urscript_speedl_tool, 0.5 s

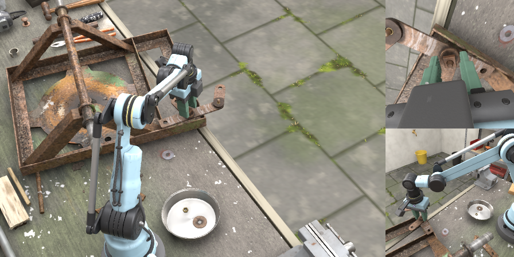R -83 1215 1104, 0 100 0, -50 0 -87, 32. Camera 1299, -4 76 64, 100 6 0

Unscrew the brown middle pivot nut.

speedl(in_tool([0.000, 0.000, 0.000, -0.01, 0.00, -0.11]), a=5)
rq_move(254)
